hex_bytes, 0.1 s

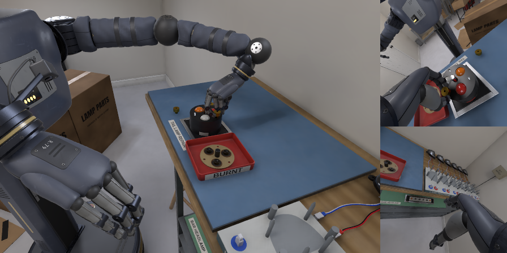R -132 289 194, 0 100 0, 98 0 -18, 96, tips 15 -12 123, 21 106 124, 4 106 125, -13 107 122, -28 104 102. L 94 392 621, 0 100 0, 95 0 32, 19, tips 14 -29 124, 24 -64 125, 6 -63 126, -10 -43 56, -22 -42 51. Base. Camera 497, 1 59 81, 100 -1 0

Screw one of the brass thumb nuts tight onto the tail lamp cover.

8008008008008008000008008008008008008008008008008008008008008008007FF7FA8018037F55B5C0B8038118018017EB8018007EF801800800800800800800800800800
